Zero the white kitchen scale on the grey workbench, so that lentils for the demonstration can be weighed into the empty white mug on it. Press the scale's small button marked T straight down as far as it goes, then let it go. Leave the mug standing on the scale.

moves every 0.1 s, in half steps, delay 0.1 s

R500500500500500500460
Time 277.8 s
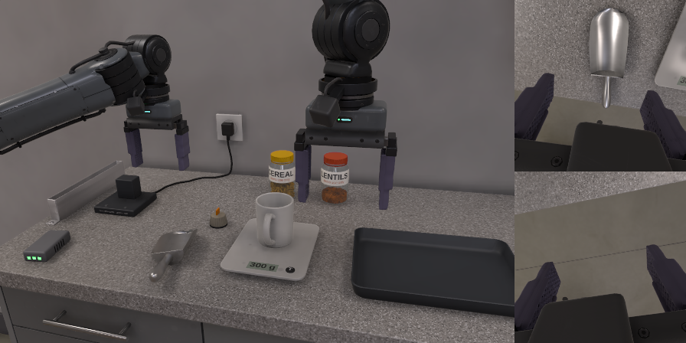C521 R526560376500600500596500472094e545463312 L448571447500600500596500472094e381543394

R499500501503500500460
R499502504507500501460e499514483
R497508509513500501460
R494512519517496502460e500556465
R487516526519494504460e499524477
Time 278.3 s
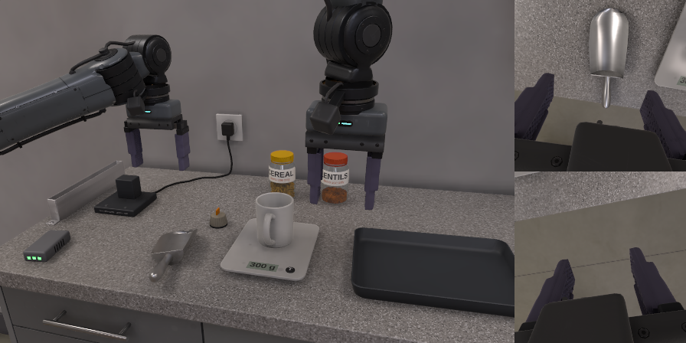C521 R525561378499600507596503472055e545467307 L448571447500600500596500472094e381543394

R490522531514496505460e501560487
R490528534506496505460e497628500
R483534536503494506460
R483532542502492504460e490598531
R486538544497490503465e489578553
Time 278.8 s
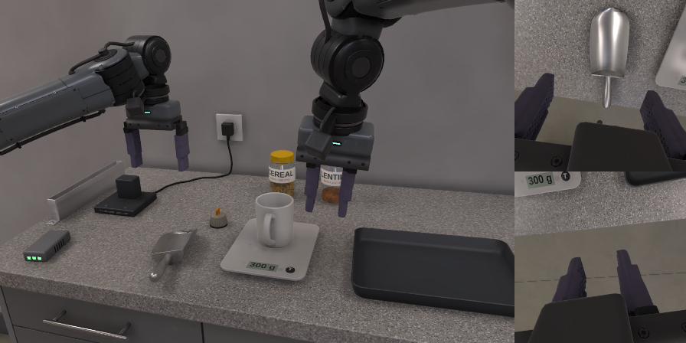C521 R522569387494599516597510478028e544491306 L448571447500600500596500472094e381543394

R482544549494490500500e492554570
R479548552491490497500e494534579
R479552560490488496500e489528594
R478560567490488496500e482528601
R474564569490488493500e477522604
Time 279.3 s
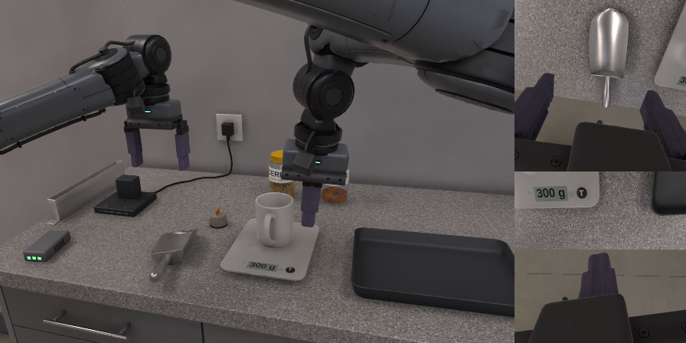C521 R516582402493599508599508488000e542505325 L448571447500600500596500472094e381543394

R477560563491488492500e475512597
R481552556494490492500e474504583
R487540543496492493500e478500564
R491526527497494494500e484498543
R495516514e491498524
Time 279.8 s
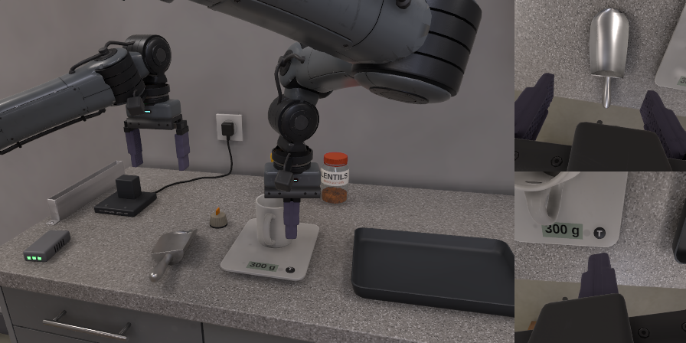C521 R511596417499600500600501497000e535508350 L448571447500600500596500472094e381543394

hold
hold
hold
R500512500e500496503
R501526499e499496507
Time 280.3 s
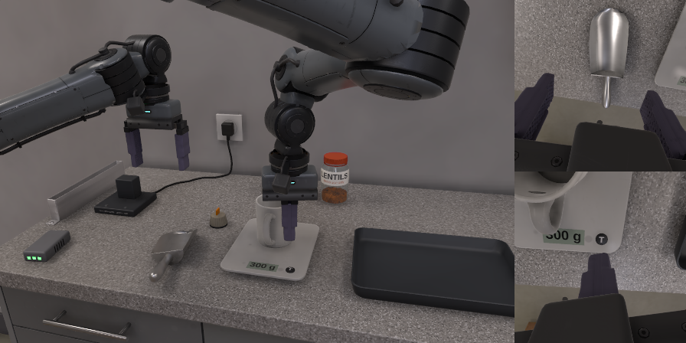C521 R511598418500600500600500497000e534508353 L448571447500600500596500472094e381543394

R501538499e496504504
R501546499
R501546499
R501542499
R500532500
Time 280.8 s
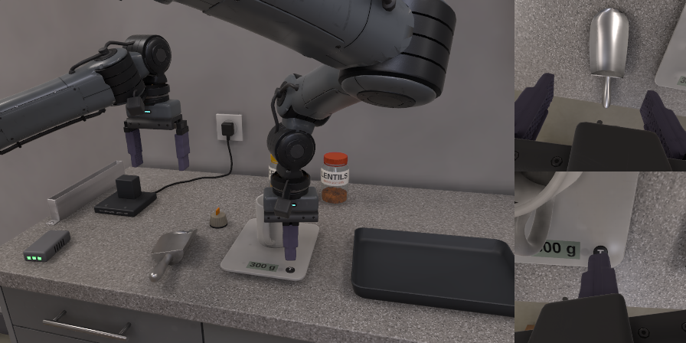C521 R511609418499600500600501497000e532510354 L448571447500600500596500472094e381543394

R500524500
R500520500
R500518500
R500514500
R500512500
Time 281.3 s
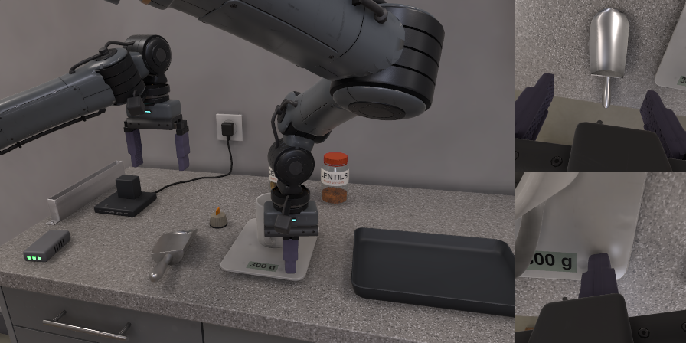C521 R511615418499600500600501497000e530513355 L448571447500600500596500472094e381543394

hold
hold
R500498500
R500484500501500499540
R500460500501500499540
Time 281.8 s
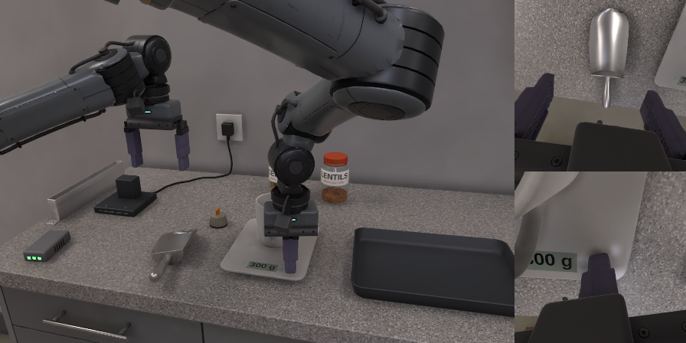C521 R511614418500600500600500497000e530513355 L448571447500600500596500472094e381543394

R501440499500500500540
R503426494500500500540
R502418489500500500540e524454489
R505420483497500500540e525440494
R505426480497500500540e524438492
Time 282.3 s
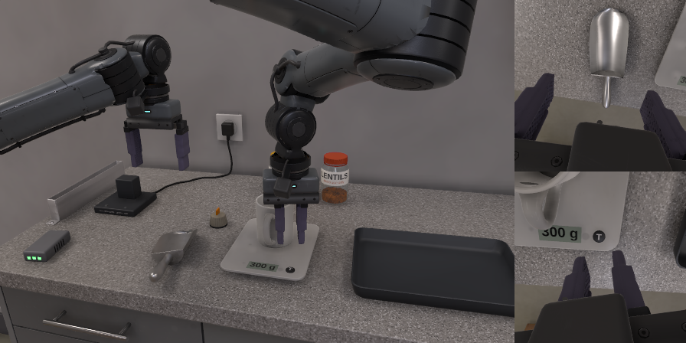C521 R512596416500600501600500498034e535505352 L448571447500600500596500472094e381543394

R505438477500500500540e522448482
R505450477500500500539e518458481
R502468483e511470488
R501480490e505482494
Re503490497
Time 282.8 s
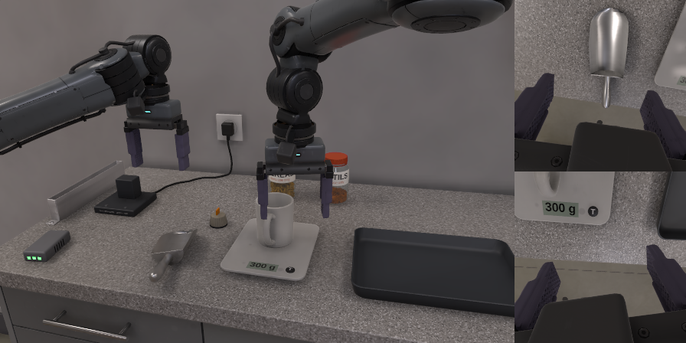C521 R513583411500600500600500497094e540492348 L448571447500600500596500472094e381543394

hold
R499500501
hold
hold
hold
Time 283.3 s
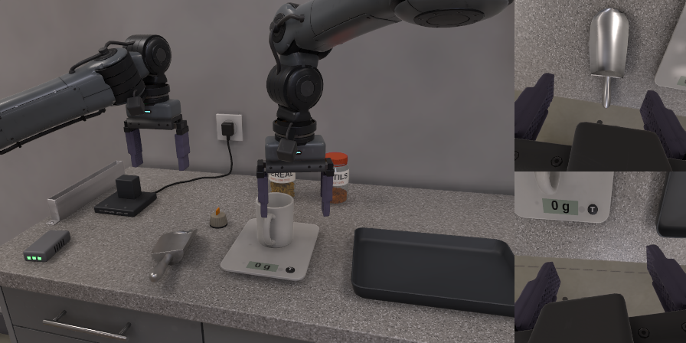C521 R513582410500600500600500497094e541491347 L448571447500600500596500472094e381543394

hold
hold
hold
hold
hold
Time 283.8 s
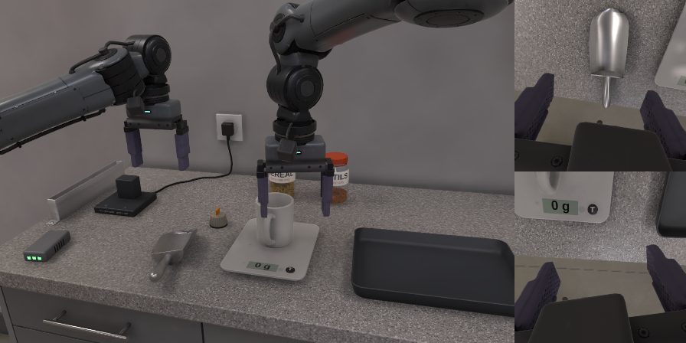C521 R513582410500600500600500497094e541491347 L448571447500600500596500472094e381543394

done
